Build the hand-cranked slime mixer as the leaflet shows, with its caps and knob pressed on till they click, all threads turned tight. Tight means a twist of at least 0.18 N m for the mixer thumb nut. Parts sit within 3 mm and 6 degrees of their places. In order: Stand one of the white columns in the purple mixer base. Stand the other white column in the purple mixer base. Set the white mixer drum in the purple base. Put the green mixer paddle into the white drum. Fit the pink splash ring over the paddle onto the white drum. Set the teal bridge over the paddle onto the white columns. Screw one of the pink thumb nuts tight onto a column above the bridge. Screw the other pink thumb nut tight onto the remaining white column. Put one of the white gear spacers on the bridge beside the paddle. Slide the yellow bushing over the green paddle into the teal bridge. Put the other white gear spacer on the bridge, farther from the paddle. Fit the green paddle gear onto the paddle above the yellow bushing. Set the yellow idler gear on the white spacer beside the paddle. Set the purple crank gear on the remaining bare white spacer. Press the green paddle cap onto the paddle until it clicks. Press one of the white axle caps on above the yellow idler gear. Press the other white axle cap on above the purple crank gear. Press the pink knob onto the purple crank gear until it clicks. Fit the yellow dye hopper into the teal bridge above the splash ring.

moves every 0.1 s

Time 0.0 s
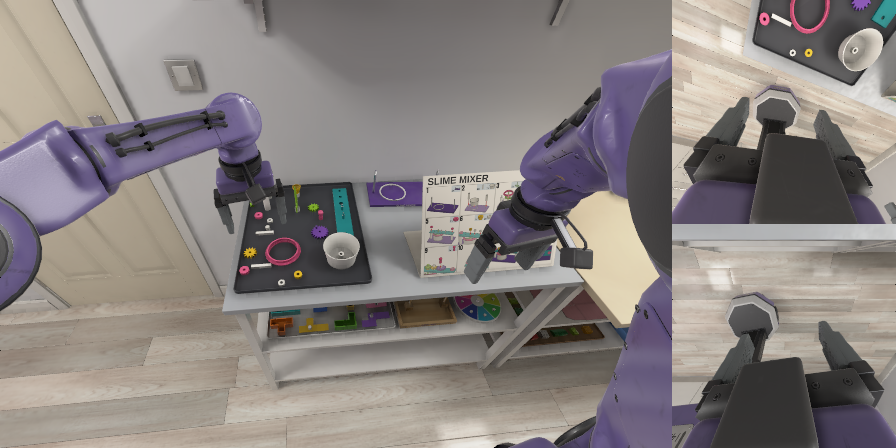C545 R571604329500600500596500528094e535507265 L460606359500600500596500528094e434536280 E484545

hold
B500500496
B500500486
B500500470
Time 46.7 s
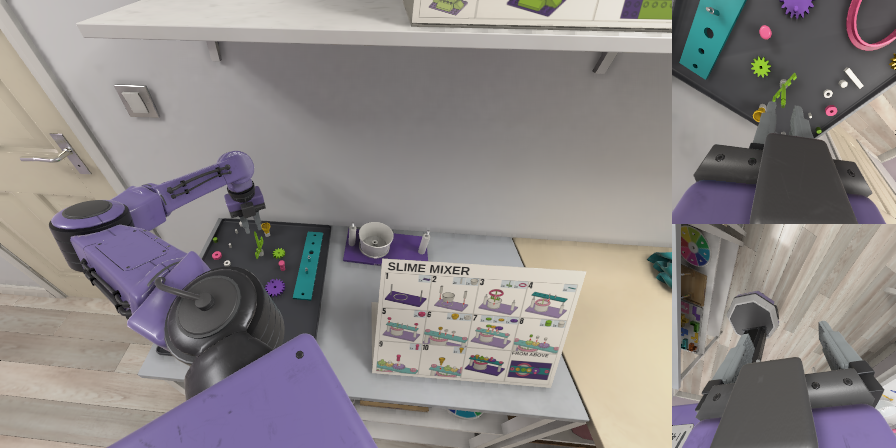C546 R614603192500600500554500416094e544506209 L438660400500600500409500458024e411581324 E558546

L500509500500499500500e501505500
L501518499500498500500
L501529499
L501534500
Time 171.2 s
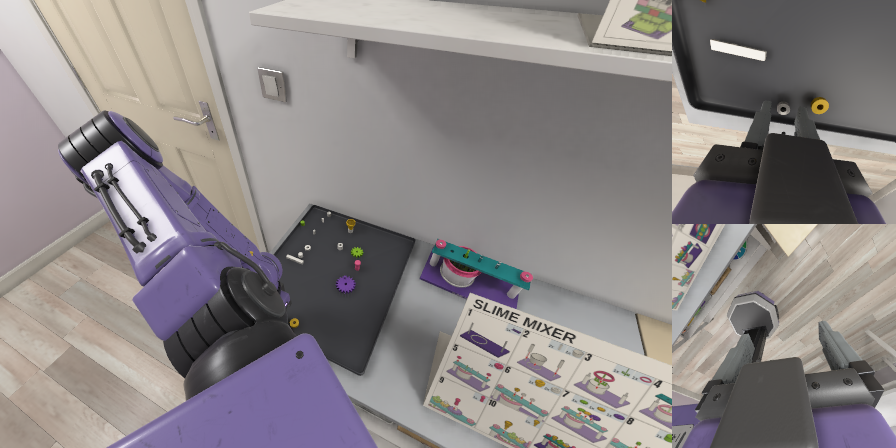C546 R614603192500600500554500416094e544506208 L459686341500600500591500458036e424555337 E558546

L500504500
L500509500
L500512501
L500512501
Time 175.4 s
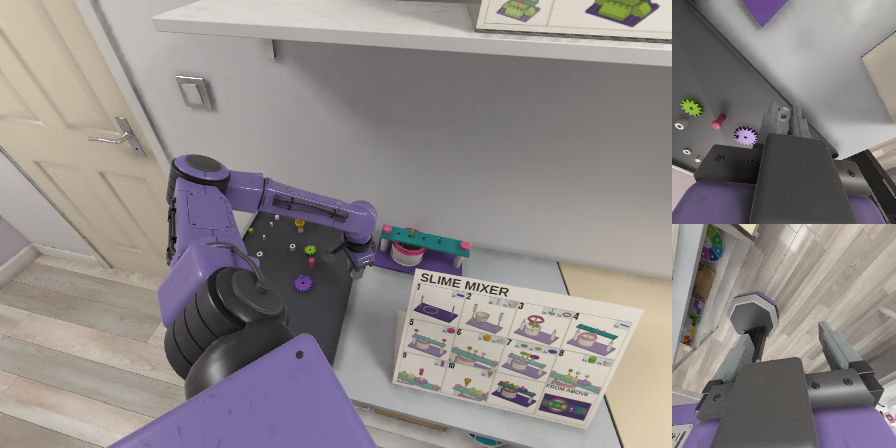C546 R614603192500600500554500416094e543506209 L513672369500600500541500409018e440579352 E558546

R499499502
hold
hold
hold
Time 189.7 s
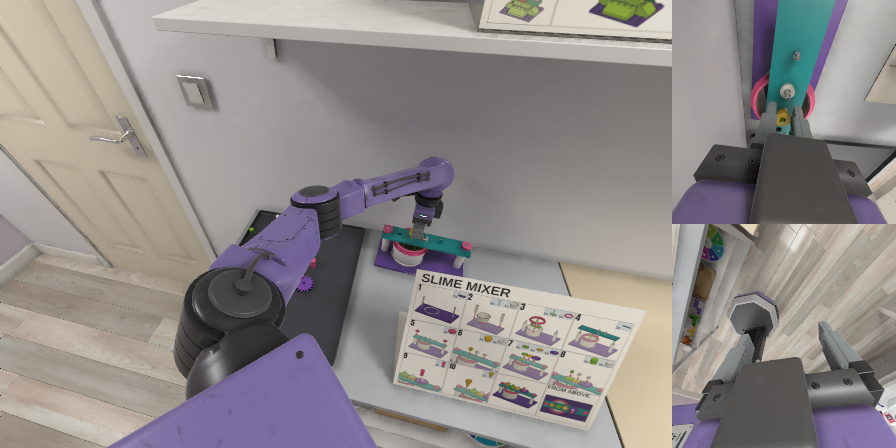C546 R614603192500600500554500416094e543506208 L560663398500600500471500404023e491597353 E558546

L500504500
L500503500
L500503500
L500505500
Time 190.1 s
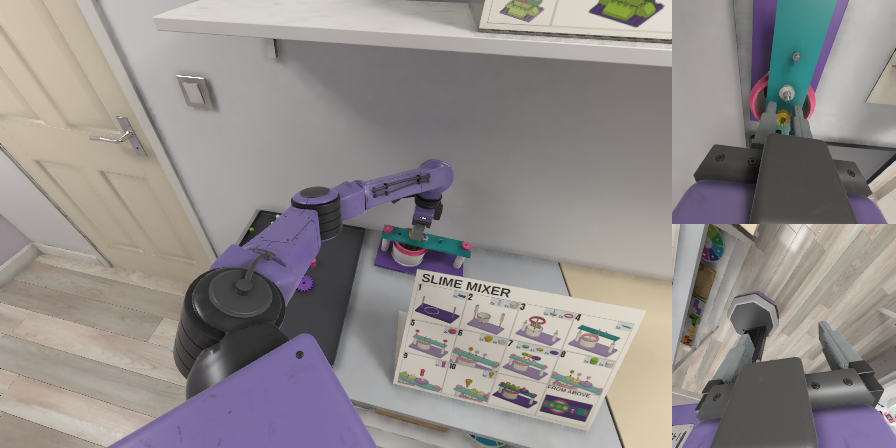C546 R614603192500600500554500416094e543506208 L560664398500600500471500404023e491597352 E558546

L500506500
L500507500
L500505500
hold
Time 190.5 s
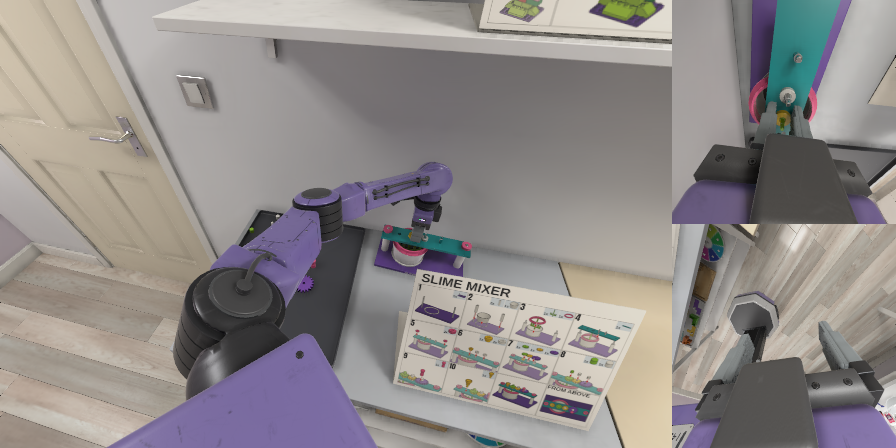C546 R614603192500600500554500416094e543506208 L560666398500600500471500404023e492598352 E558546

hold
hold
L500500500500500500512
hold
hold
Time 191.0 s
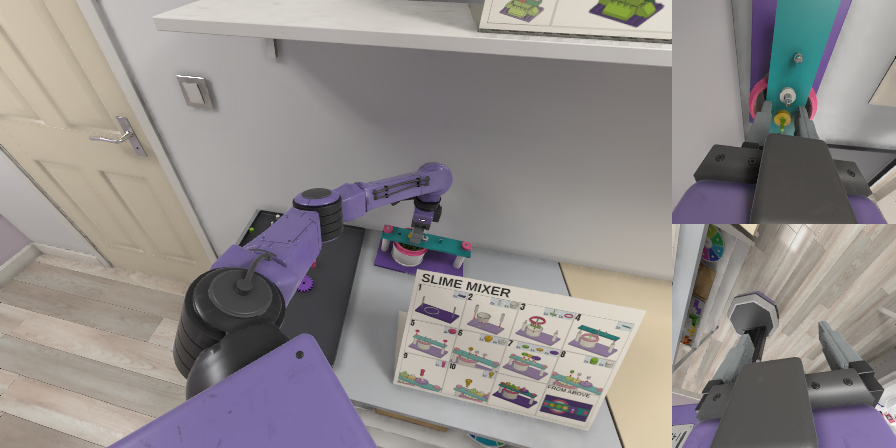C546 R614603192500600500554500416094e543506208 L560666398500600500471500404035e492598352 E558546

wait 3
L500491500e498501500
L498482500
L490470500500499500500
L478464500500496500500
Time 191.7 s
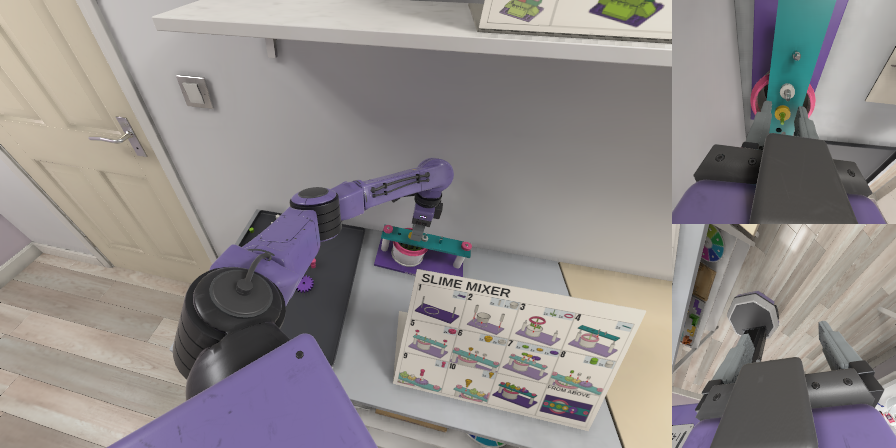C546 R614603192500600500554500416094e543506208 L560662398500600500471500404035e490597353 E558546

L460468500500493500500
L445479500499490500500e440488510
L434491501499488500500e433487506
L430497501499487500500e433485501
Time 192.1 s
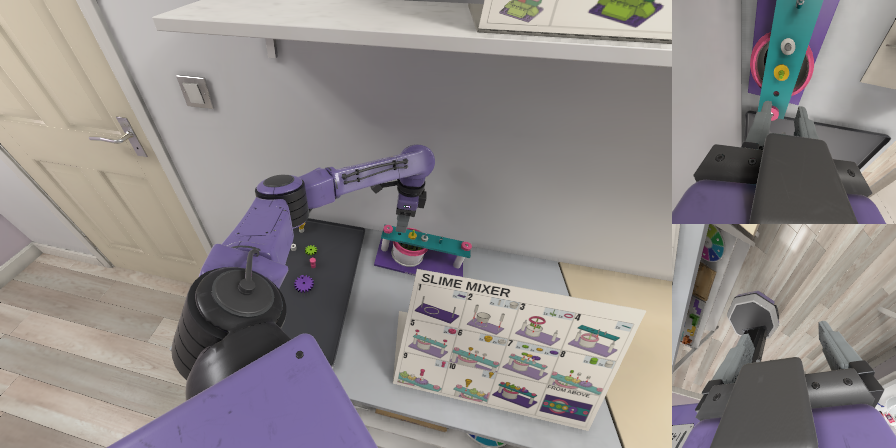C546 R614603192500600500554500416094e543506208 L545653398500600500481500402035e472593356 E558546

L429500501499487501500
L430500500499487501500
L430501500499487501500
L430501500500487500500
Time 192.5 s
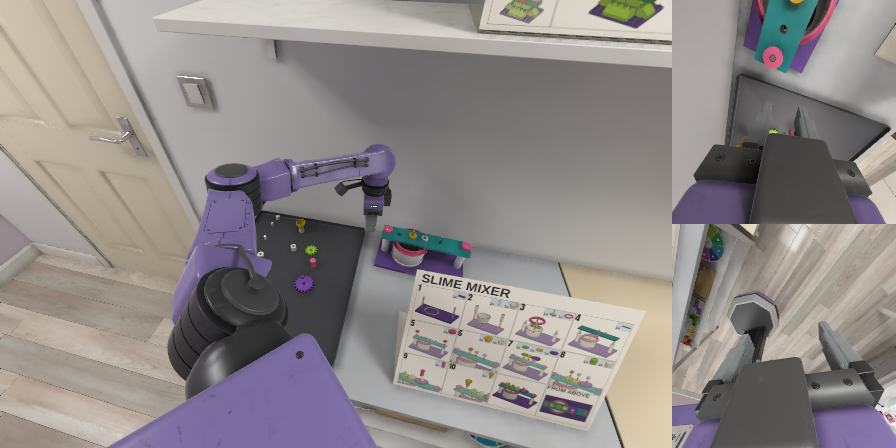C546 R614603192500600500554500416094e544506208 L522653398500600500495500400035e451585355 E558546

L429501501499487500500
L429501501499487500500
L429501501499487500500
L430501501500488500500
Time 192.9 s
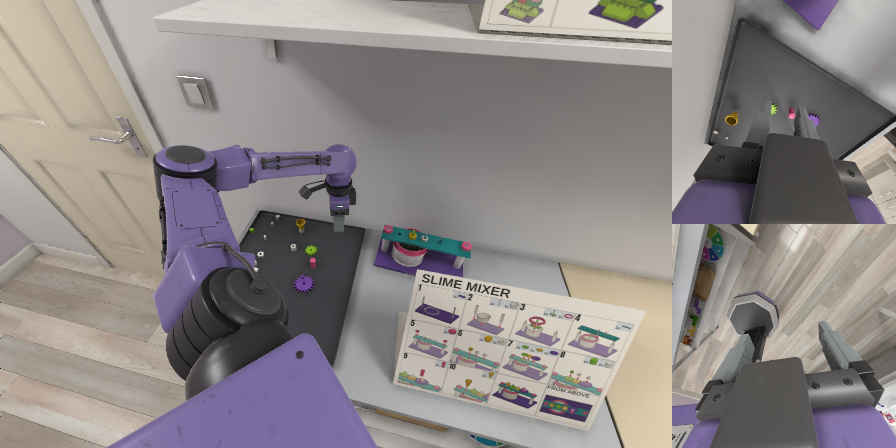C546 R614603192500600500554500416094e544506208 L499654399500600500510500401035e436573349 E558546

L430501501500488500500
L430500500500487500500e476466478
L430500501499487500500e480468478
L430500501499487501500
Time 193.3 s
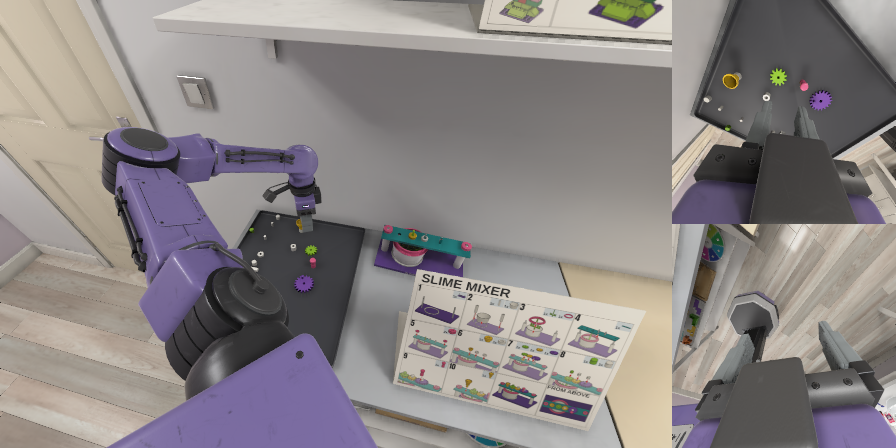C546 R614603192500600500554500416094e544506208 L478654399500600500523500403035e427561341 E558546

L430500501500487501500
L431501501500487501500
L433501500500488500500
L438501501500489500500
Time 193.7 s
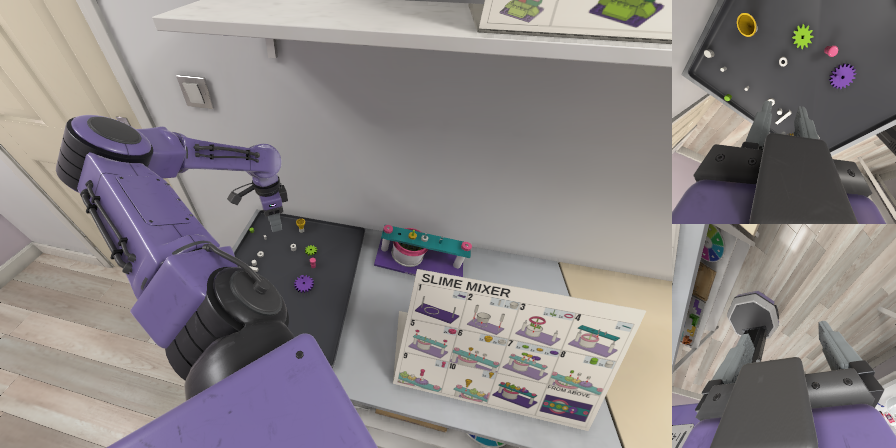C546 R614603192500600500554500416094e543506208 L453654399500600500538500408035e422555335 E558546

L450500500500491500500
L464500501500493500500
L480500500
hold
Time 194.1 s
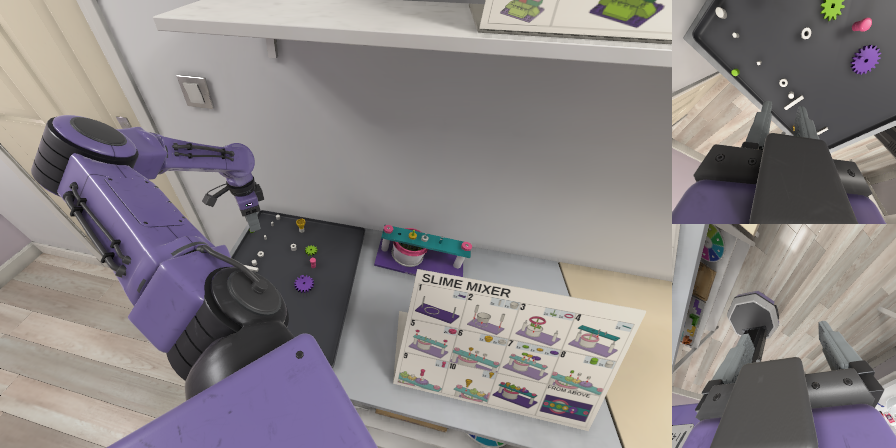C546 R614603192500600500554500416094e544506208 L439654399500600500547500411035e420553332 E558546

hold
hold
L500500500
R500504500e500504500 L500504500e501503501
R500510500e500510500 L500510500e501509501
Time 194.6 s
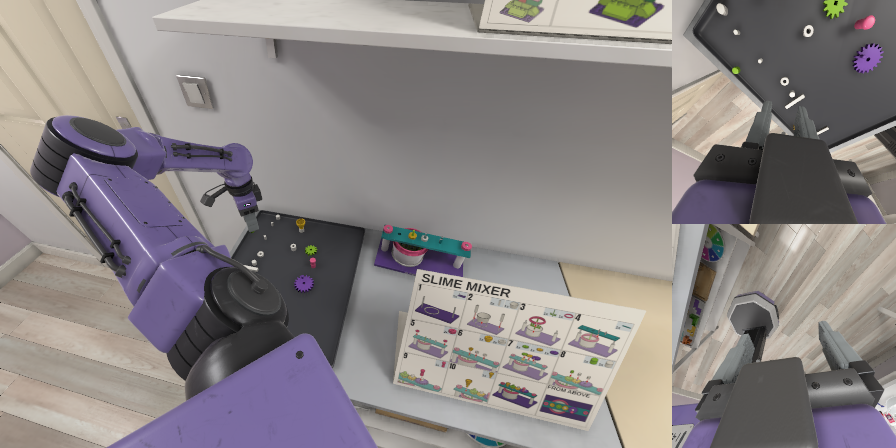C546 R614603192500600500554500416094e543506208 L438655399500600500547500412035e420553332 E558546

R500519500e500519500 L500519500e501518501
R500527500e501525500 L501527500e500525501
R500533500e503528500 L500532500e501530502
R500533500e503528500 L500533500e500530501
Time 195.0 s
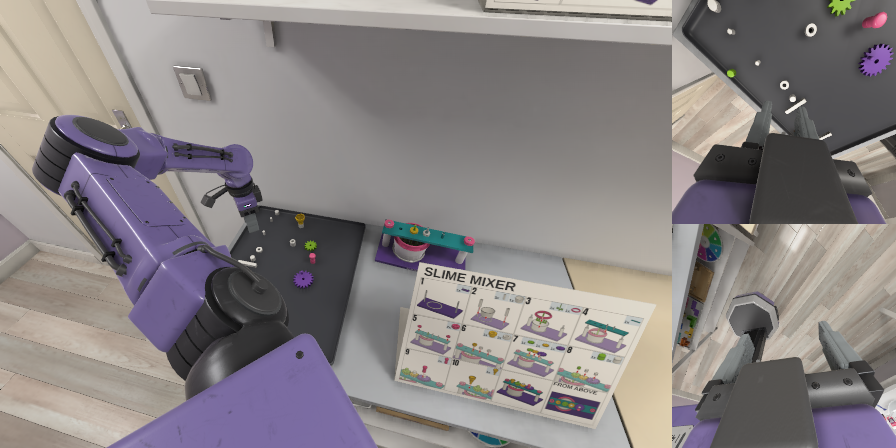C546 R614604192500600500554500416094e544506208 L438656399500600500547500412035e420553332 E558546

R500530500e502527500 L500530500e500529501
R500527500e500527500 L500527500e500527500
R500526499e499527500 L500526500e500526500
R500527499e500527500 L500526499e500527500
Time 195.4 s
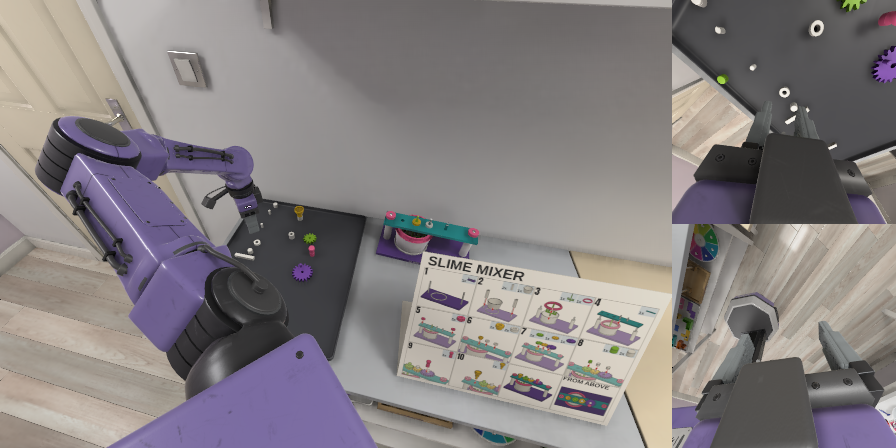C546 R614605192500600500554500416094e544508208 L438656399500600500547500412035e420555332 E558546

R500527499e500527500 L500527500e500527500
R500527500e500527500 L500527500e500527500
R500526500e499527500 L500526500e500527500
R500523500e497527500 L500523500e499525498
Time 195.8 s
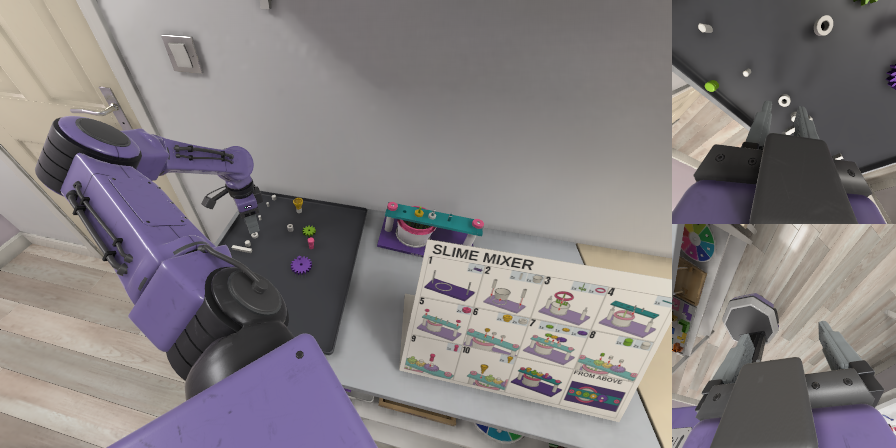C546 R614605192500600500554500416094e544506208 L438656399500600500547500412035e420554332 E558546

R500517500e496524500 L500517499e499521497
R500510500e496516500
hold
hold
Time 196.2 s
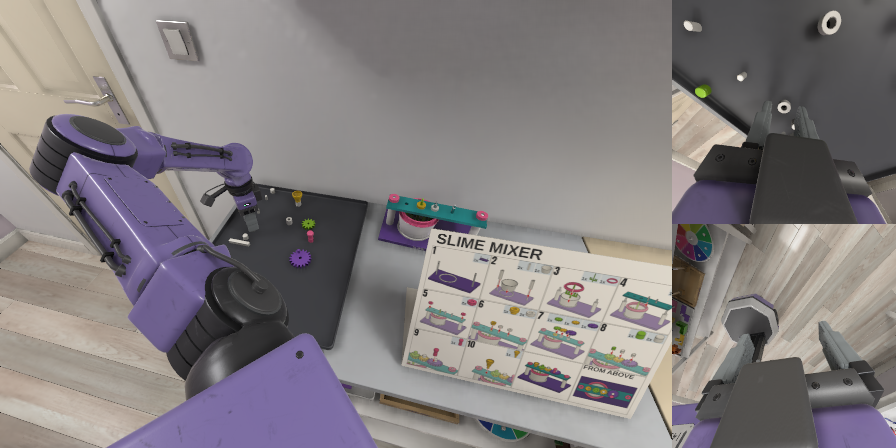C546 R614603192500600500554500416094e543506208 L438654399500600500547500412035e420553331 E558546

hold
L500505500
L500510500
L500513500
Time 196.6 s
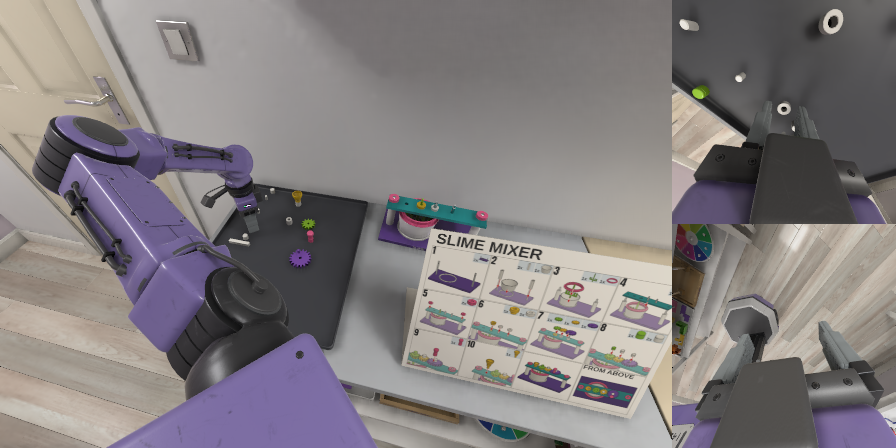C546 R614603192500600500554500416094e543506208 L438656399500600500547500412035e420553332 E558546

L500513500
L500509500
hold
hold
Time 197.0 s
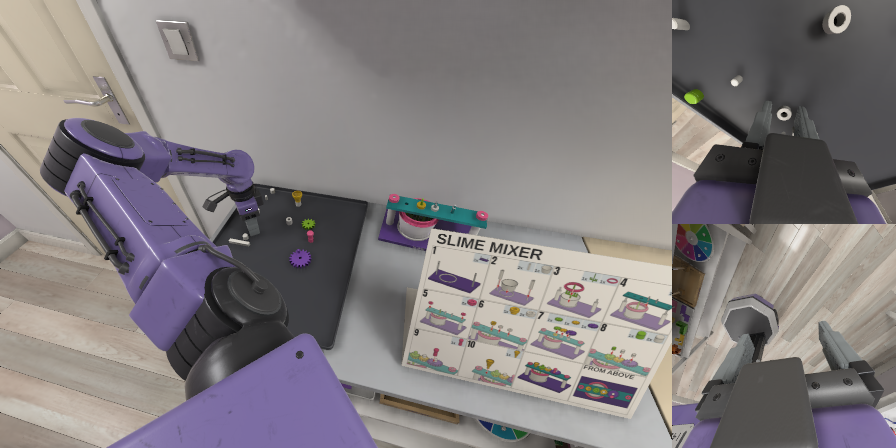C546 R614603192500600500554500416094e543506208 L438659399500600500547500412035e420555333 E558546

L500500500500500500473
hold
hold
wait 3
L503491499
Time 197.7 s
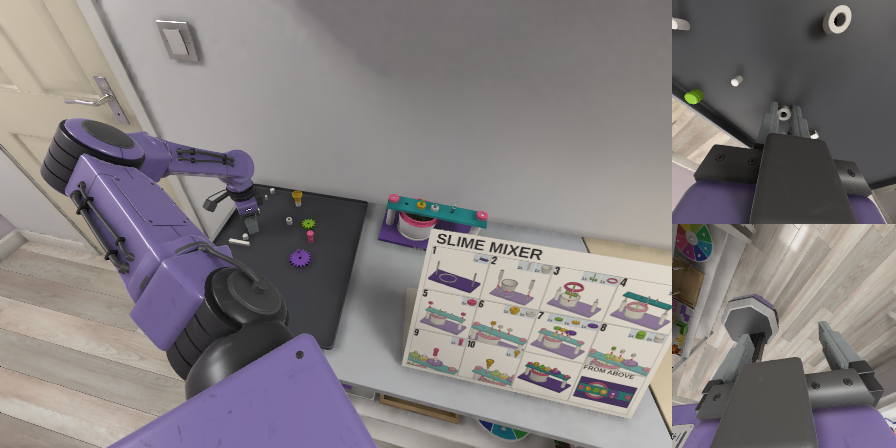C546 R614603192500600500554500416094e543506208 L438659399500600500547500412019e420555333 E558546

L508482499500501500500
L524474498500504500500
L541473497500507500500
L558475497500510500500
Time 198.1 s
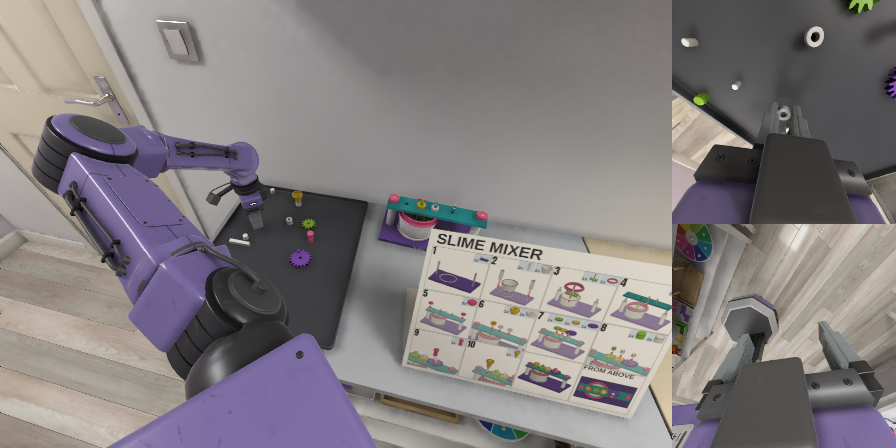C546 R614603192500600500554500416094e543506209 L444652399500600500544500410019e420552332 E558546

L566477497500511500500
L570478497500511500500
L571478496500511500500
L570478496500511500500
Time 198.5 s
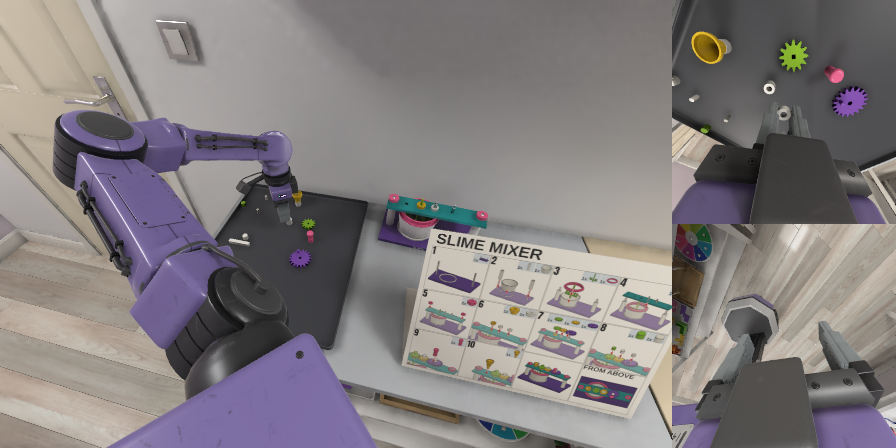C546 R614603192500600500554500416094e543506208 L466645398500600500532500405019e423553335 E558546

L570478496500511500500
L570478496500511500500
L570478496500511499500
L570479497500511499500e525541526
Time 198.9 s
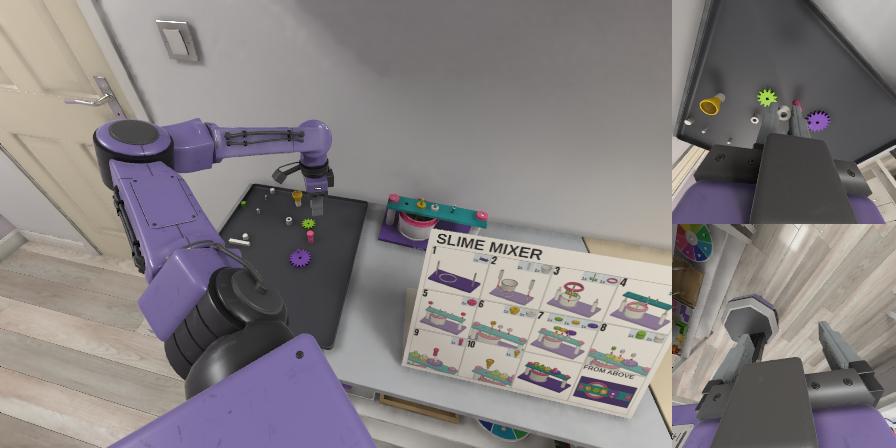C546 R614603192500600500554500416094e543506209 L487638397499600500521500402019e429560343 E558546

L570479497500511499500e533545527
L571478497500511500500e541546527
L571478497500512500500e550538526
L572478496500512500500e557532523
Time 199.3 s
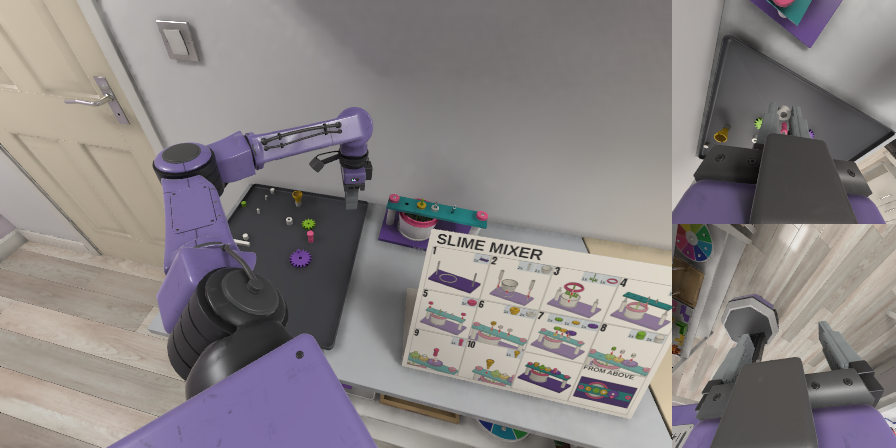C546 R614603192500600500554500416094e543506208 L513630396500600499507499400019e441575352 E558546

L572479496501512500500
L572481496501511500500
L572484496501511500500
L572487496501511500500
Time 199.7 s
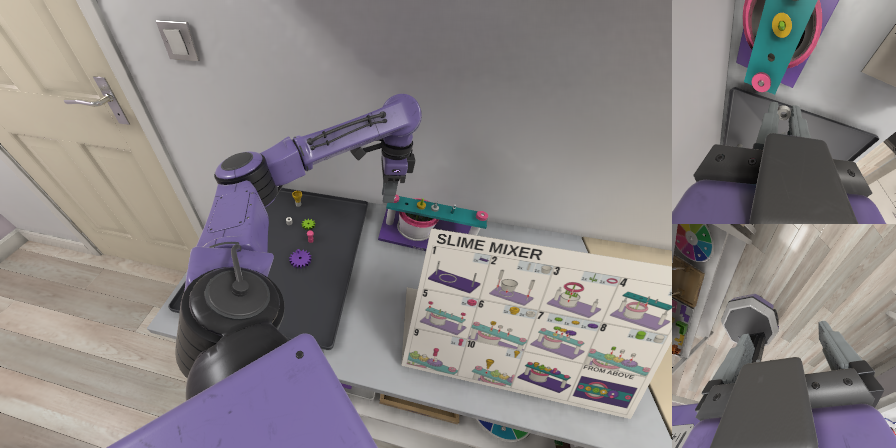C546 R614603192500600500554500416094e543506208 L536624395500600499494499400019e463582358 E558546

L573490496501512500500
L573492496501512500500
L573494496501512499500
L570498496501511499500
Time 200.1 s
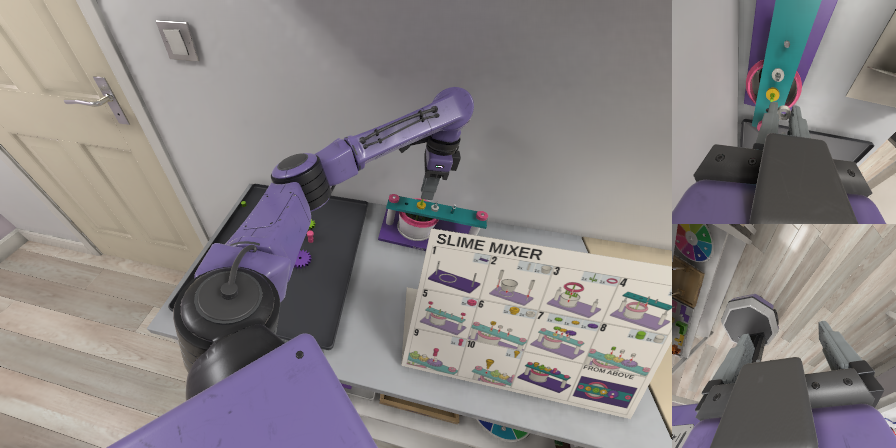C546 R614603192500600500554500416094e543506208 L561620394499600499480499402019e488582357 E558546

L563502496501510499500
L544511497
L524518499501504499500
L507517501
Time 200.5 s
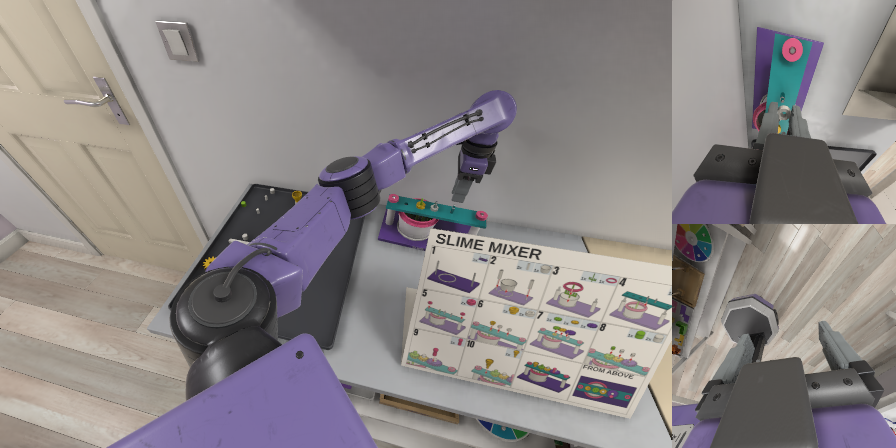C546 R614603192500600500554500416094e543506209 L577621393499600500472499404019e506579350 E558546

L500511502
hold
hold
hold
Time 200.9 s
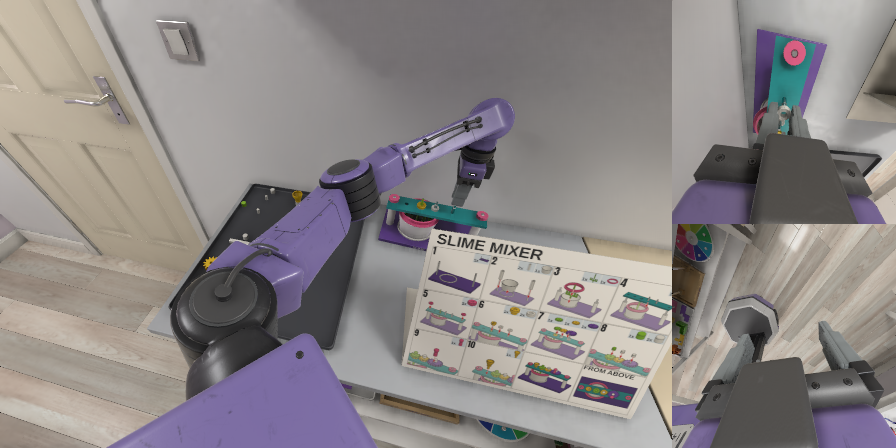C546 R614603192500600500554500416094e543506208 L578625393500600500471500404019e506581350 E558546

hold
L499506500
L499510500
L499513500
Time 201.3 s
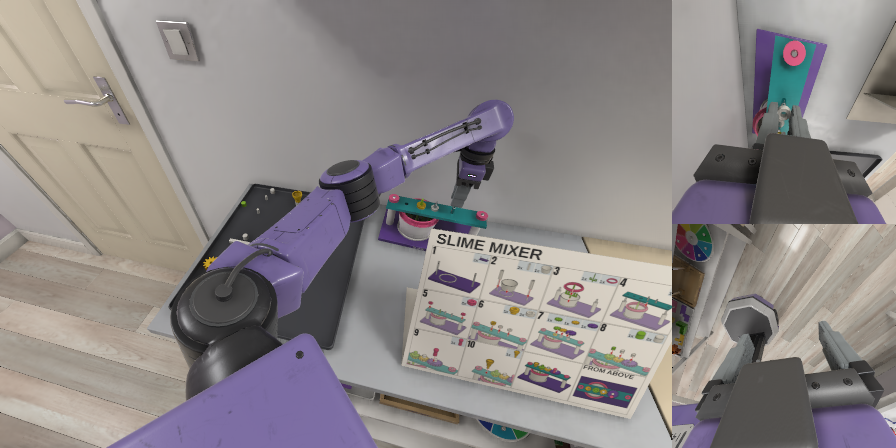C546 R614603192500600500554500416094e543506208 L578626393500600500471500404019e506581350 E558546

L500512500
L500510500
L500510500e501507499
L499512500e501509499
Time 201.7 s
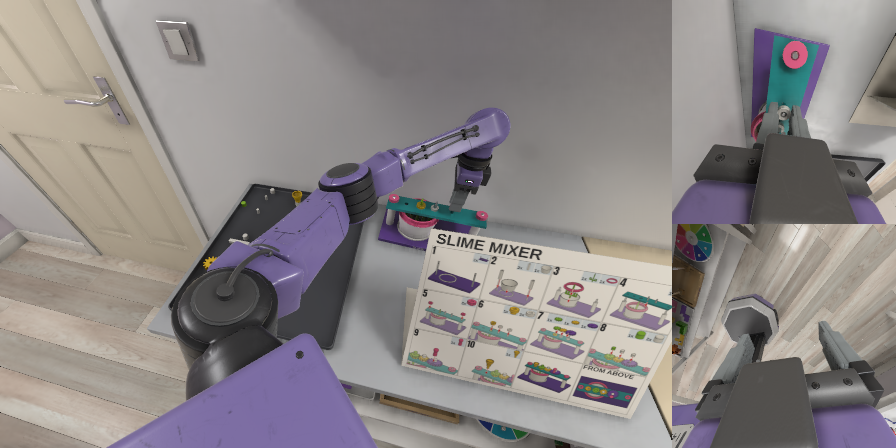C546 R614603192500600500554500416094e543506208 L578630393500600500471500404019e506583350 E558546

L500514500
L500514500
L500511500
L500507500
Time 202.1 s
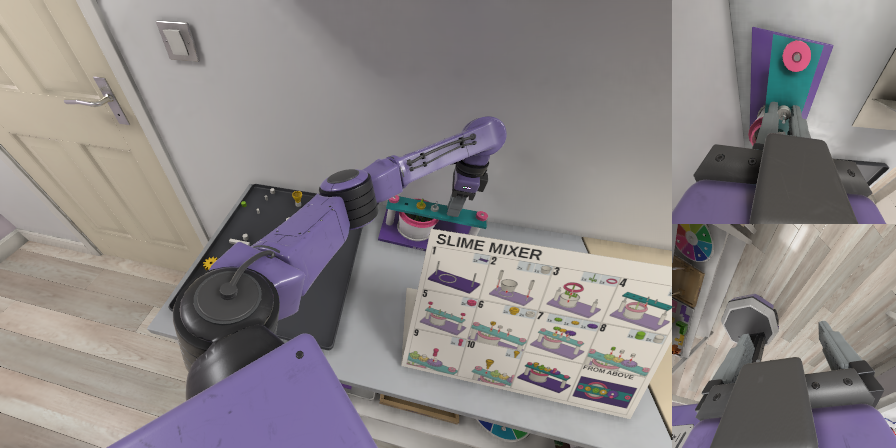C546 R614603192500600500554500416094e543506208 L578635393500600500471500404019e506585349 E558546

hold
hold
hold
L500501500500500500512
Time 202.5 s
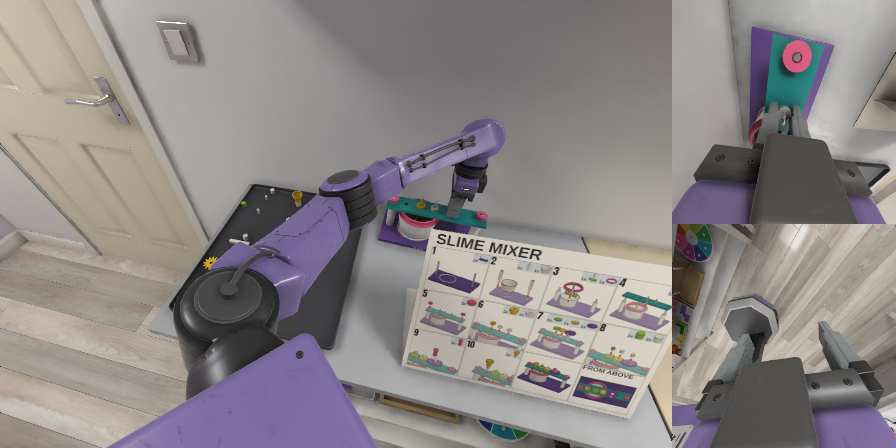C546 R614603192500600500554500416094e544506209 L578635393500600500471500404019e506586350 E558546

hold
hold
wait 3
L500491500
L498481500
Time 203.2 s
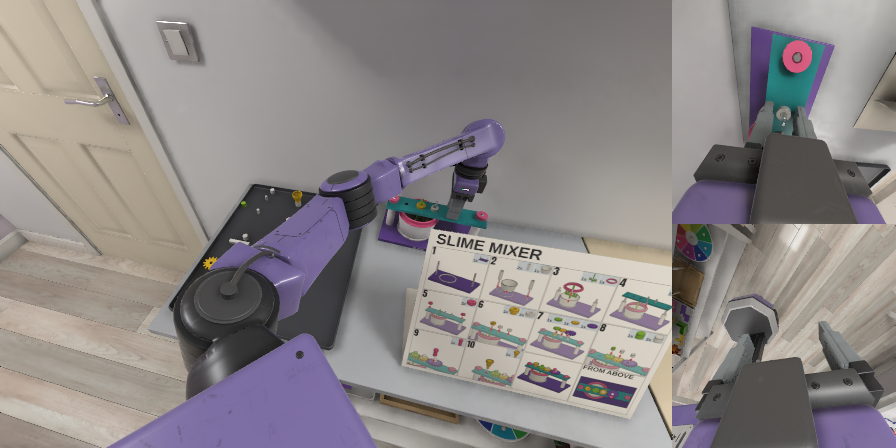C546 R614603192500600500554500416094e543506208 L578635393500600500471500404031e506586350 E558546

L490468501500501500500
L478462502500503500500
L460467504500505500500e460496519
L445478506500507501526e444502519
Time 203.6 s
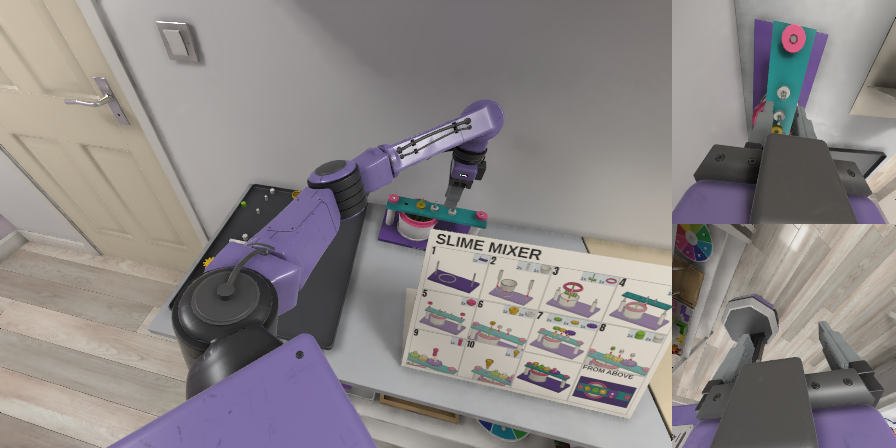C546 R614603192500600500554500416094e543506209 L572624394501600501468501405031e499582353 E558546

L435490508500508501500
L431497508499508501500
L430501508499508501500
L430504507499508501500
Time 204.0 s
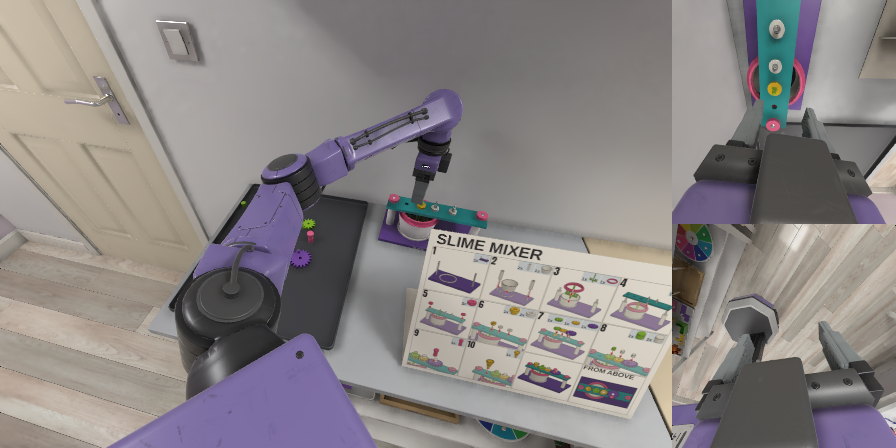C546 R614603192500600500554500416094e544506208 L551622396500600501460501408057e477583358 E558546

L430507507499508501500
L431511507499509500500
L432516508499508500500
L434521507499508500500
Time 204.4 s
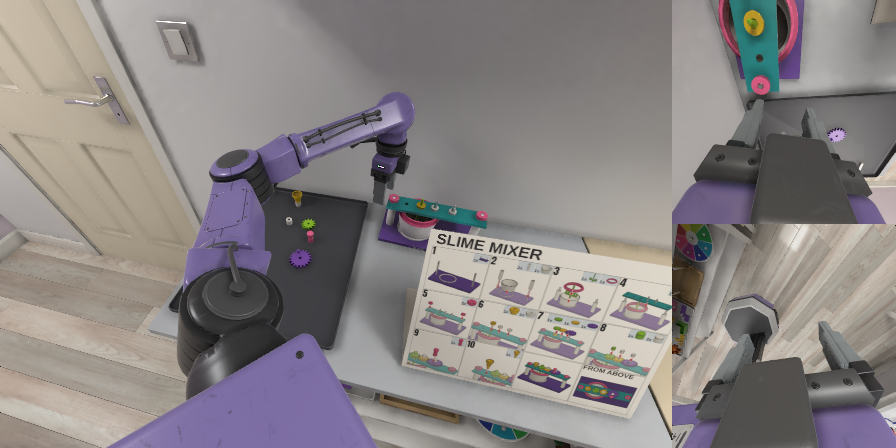C546 R614603192500600500554500416094e544506208 L528625398501600501452501413057e455580356 E558546

L435526507499508501500
L437528507500508501500
L437529507500508501500
L437530507500507500500
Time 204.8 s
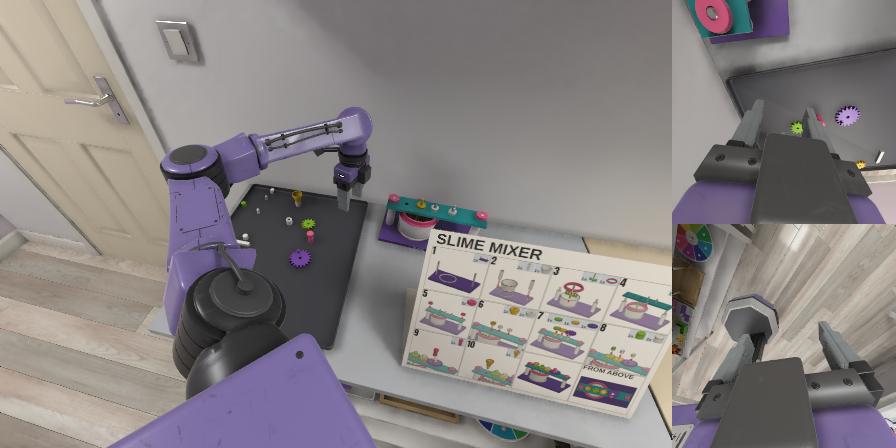C546 R614603192500600500554500416094e543506208 L507634400500600501444500417057e439574351 E558546

L437530507500507500500
L439530506500507500500
L445532506500507500500
L453534505500506500500
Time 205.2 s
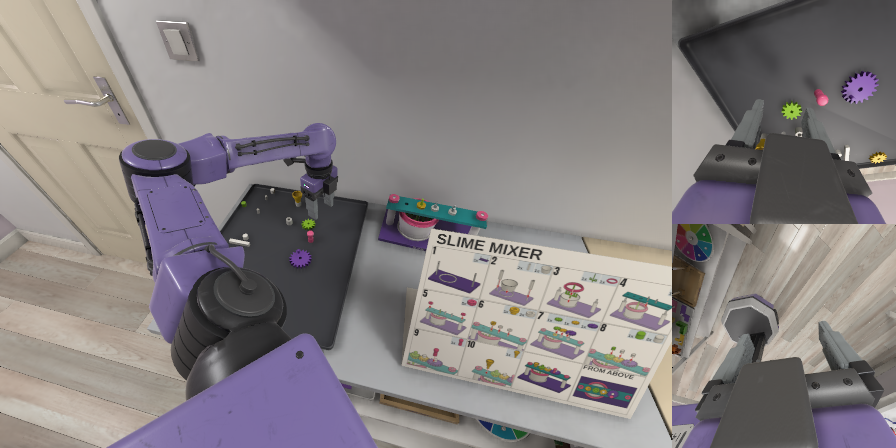C546 R614603192500600500554500416094e544506208 L489643402500600500438500421057e430568345 E558546

L469533504
L484528502
L496518500
hold
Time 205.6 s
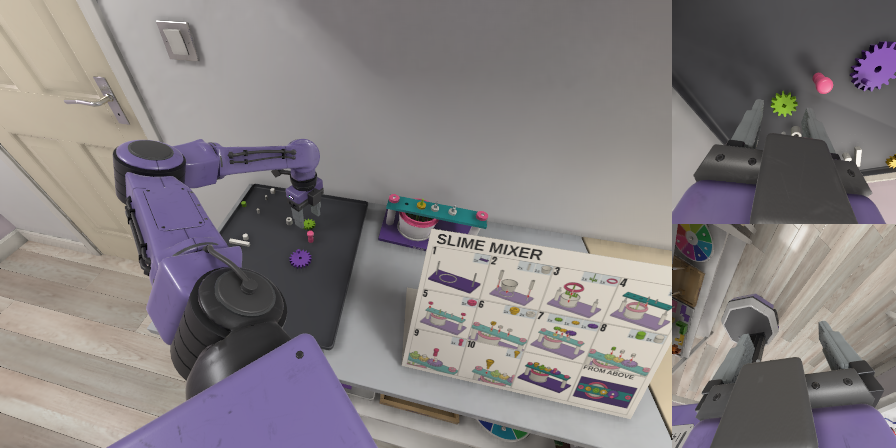C546 R614603192500600500554500416094e544506208 L479654403500600500435500424057e428568344 E558546

hold
hold
L500504500
L500509500
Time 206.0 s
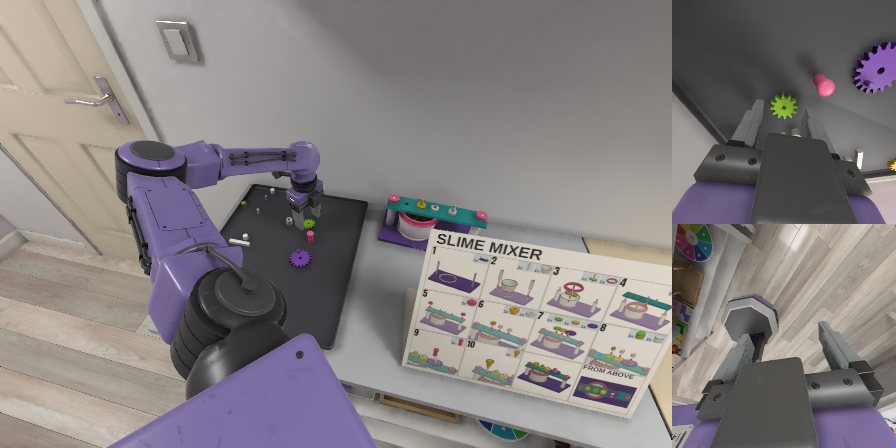C546 R614603192500600500554500416094e543506209 L479655403500600500435500424057e429568344 E558546

L501513499
L501513499
hold
hold
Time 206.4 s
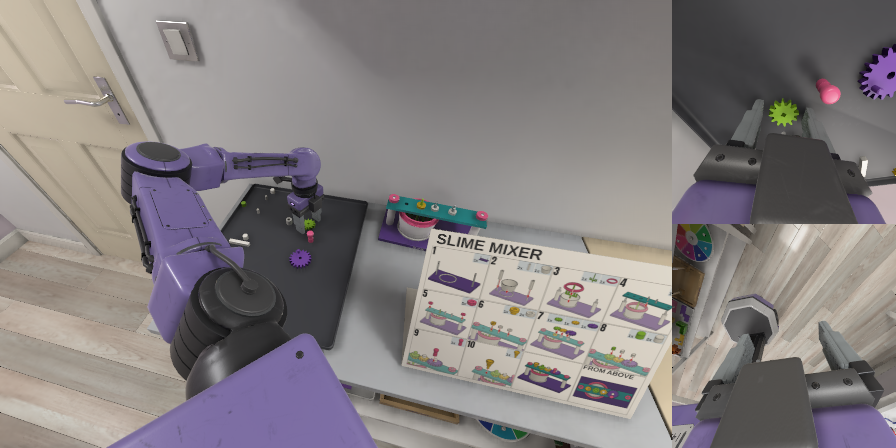C546 R614603192500600500554500416094e543506208 L479659403500600500435500424057e429569345 E558546

L500501500
L500500500500500500471
hold
hold
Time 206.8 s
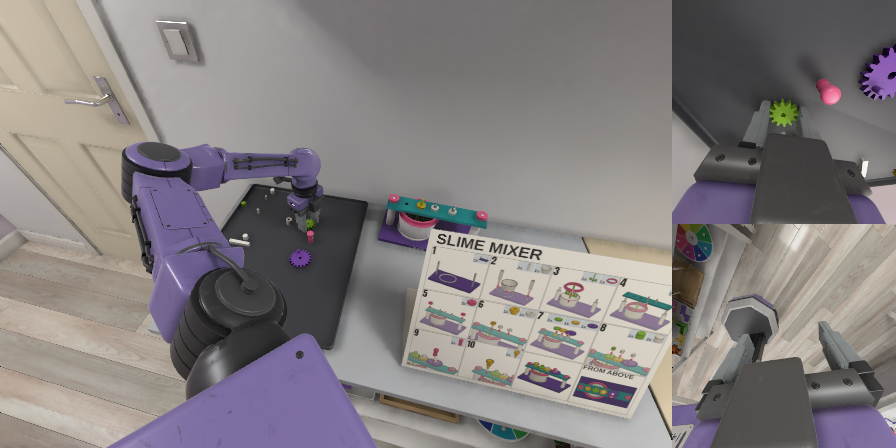C546 R614603192500600500554500416094e543506208 L479659403500600500435500424039e430570345 E558546

L500500500
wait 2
L501491500
L504482500500499500500
L517472499500496500500
L532467497500492500500
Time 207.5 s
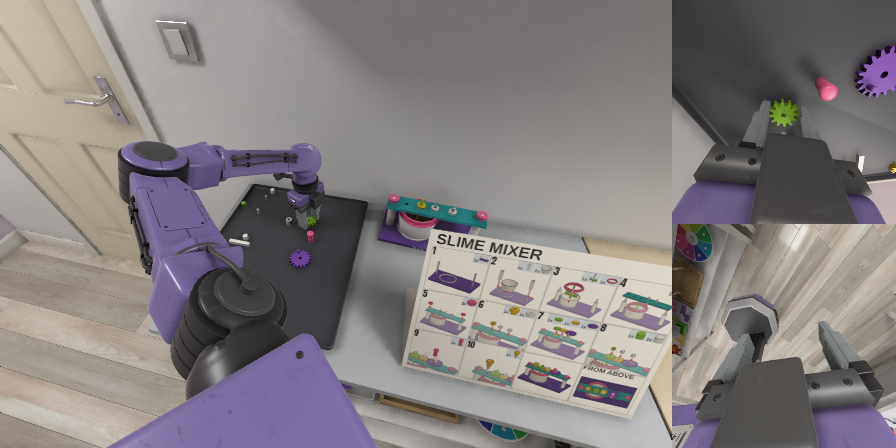C546 R614603192500600500554500416094e544506208 L481655403500600500436500423039e429569344 E558546

L547464497500489500500
L554463497499487500500
L557463497499486500500
L558463497500486500500
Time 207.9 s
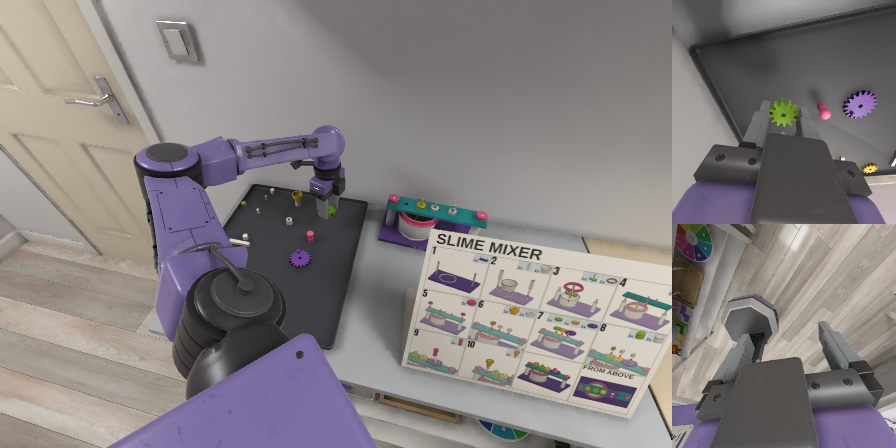C546 R614603192500600500554500416094e543506208 L494644402500600500445500416039e434572348 E558546

L558463496500486500500
L559463496500486500500
L559465496500485500500e546516517
L561467496500485500500e551516516
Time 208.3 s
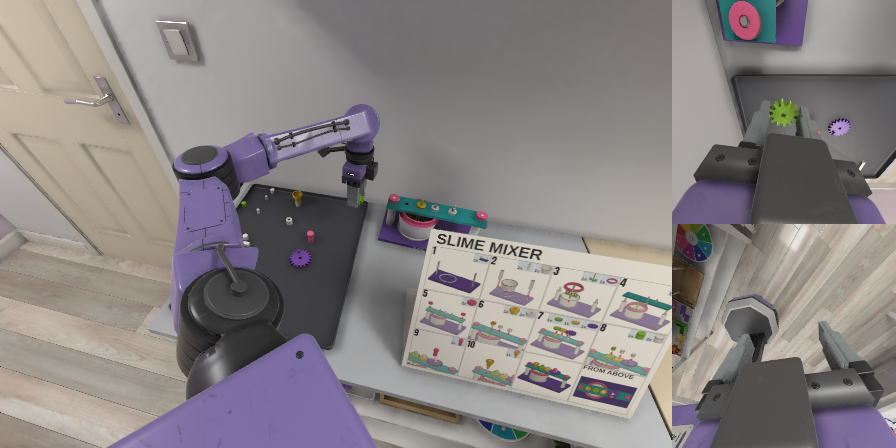C546 R614603192500600500554500416094e543506208 L514632401500600500459500409039e447577354 E558546

L562474496500484500500e556513514
L565479496500484500500e559509510
L567484496501483500500e563504507
L567487495501483500500e565501503
